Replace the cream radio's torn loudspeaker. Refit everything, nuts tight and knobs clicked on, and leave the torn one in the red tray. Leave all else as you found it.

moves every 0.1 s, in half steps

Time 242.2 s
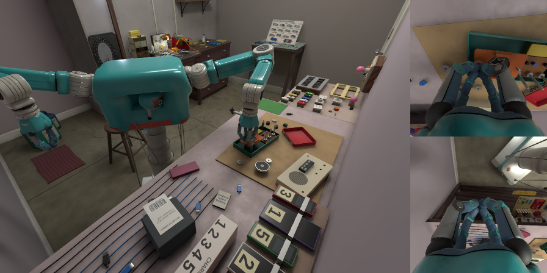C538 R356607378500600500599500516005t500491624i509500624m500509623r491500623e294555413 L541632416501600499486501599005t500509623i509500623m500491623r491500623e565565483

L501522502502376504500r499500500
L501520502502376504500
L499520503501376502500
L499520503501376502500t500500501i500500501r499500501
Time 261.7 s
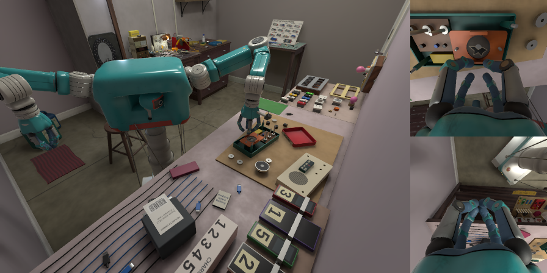C538 R357607377500600500599500516005t500491624i509500624m500509623r491500623e294555413 L545630428500600500492500400025t500519623i519500623m500480623r480500623e561559497

L501534502499502498500t500497499i495500498m500505498r505500498
L501528502t500491496i486500494m500514494r514500494
L498516501500500500500t500497499i496500499m500504499r505500498
L498506501t500493497i491500496m500509496r510500496
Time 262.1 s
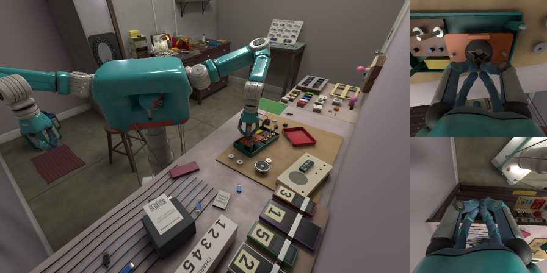C538 R357607377500600500599500516005t500491624i509500624m500509623r491500623e294555413 L545635428500600500491500400010t500513621i511500620m500489620r489500620e562560495

Lt500505502i507500503m500494503r493500503
Li508500504m500493503r492500504
Lt500506503i510500504m500491504r490500504
Lt500498501i500500502m500500502r500500502
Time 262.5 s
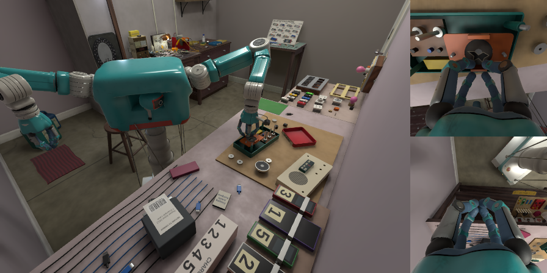C538 R357607377500600500599500516005t500491624i509500624m500509623r491500623e294555413 L545635428500600500492500400021t500517623i518500623m500483623r482500623e562560495

Lt500496500i495500500m500504500r505500500
Lt500494500m500506500
Lt500495500i493500499m500506499r507500499
Lt500495500m500505500
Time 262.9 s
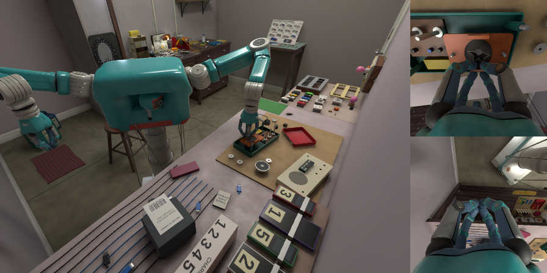C538 R357607377500600500599500516005t500491624i509500624m500509623r491500623e294555413 L545635428500600500492500400010t500512624i512500623m500488623r489500623e562560495

Lt500498498i495500497m500504497r505500497
Lt500495496i491500495m500508495r509500495
Lt500493495i489500493m500510493r510500493
Li491500495m500508495r509500495
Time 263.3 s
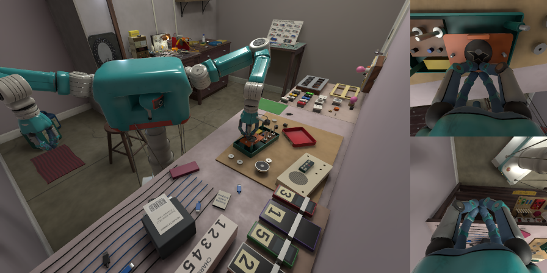C538 R357607377500600500599500516005t500491624i509500624m500509623r491500623e294555413 L545635428500600500492500400006t500511622i510500622m500490621r491500622e562560495

L501494502t500494497
L501486502r508500496
L500474500
L500464500m500507497
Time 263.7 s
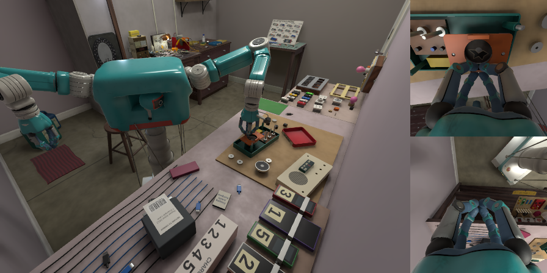C538 R357607377500600500599500516005t500491624i509500624m500509623r491500623e294555413 L545633428500600500492500400007t500511622i510500622m500490621r491500622e562560496

L504456498
L512452496
L532460488
L553474477
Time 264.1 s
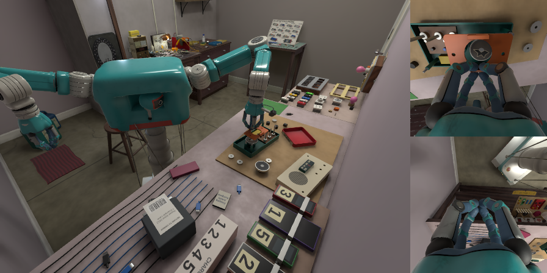C538 R357607377500600500599500516005t500491624i509500624m500509623r491500623e294555413 L549624426500600500492500400007t500511622i510500622m500490622r491500622e561559497

L573488467
L586498462
L591504459501500497500
L586506462
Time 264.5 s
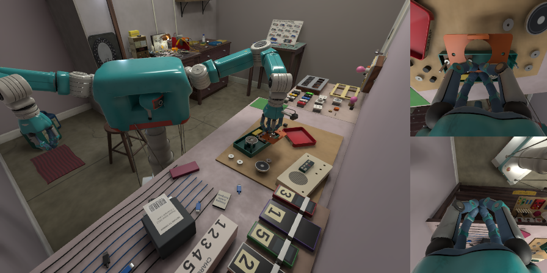C538 R357607377500600500599500516005t500491624i509500624m500509623r491500623e294555413 L568624418500600501492501400007t500511622i510500622m500490622r491500622e563562491

L567518469i490501495m500508496
L546532480i491501495r508501496
L525550492i491501495m500507496r508501496e503508485
L508560498i491501495r508501496
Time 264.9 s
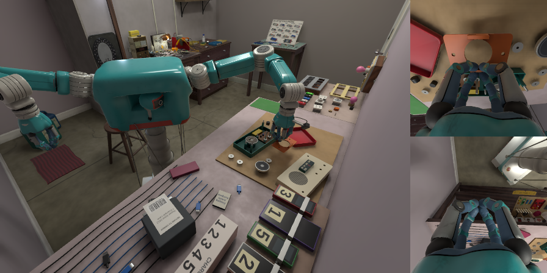C538 R357607377500600500599500516005t500491624i509500624m500509623r491500623e294555413 L577632414500600501492501400007t500511622i510500622m500490622r491500622e565566484

L500560500i491501495r508501496
L499560503
L498548501
L498534501498500501500
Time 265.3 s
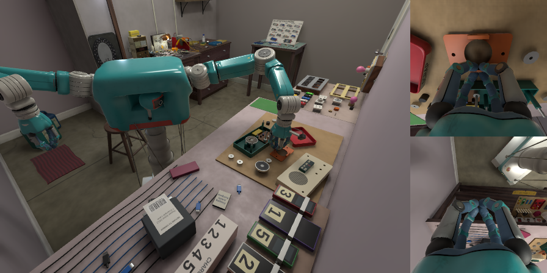C538 R357607377500600500599500516005t500491624i509500624m500509623r491500623e294555413 L576644414500600501492501400007t500511622i510500622m500490622r490500622e566569482

L499518503
L499508503
L499506503i491501495m500508496r509501495
Lt500493496i489501494m500509495r511501494
Lt500492495i488501493m500511494r512501493
Li487501493r512501493
Lt500494497i490501495m500509496r509501495
Lt500498500i497500499m500503499r503500499
L501502502t500501500i501500500m500499500r499500500
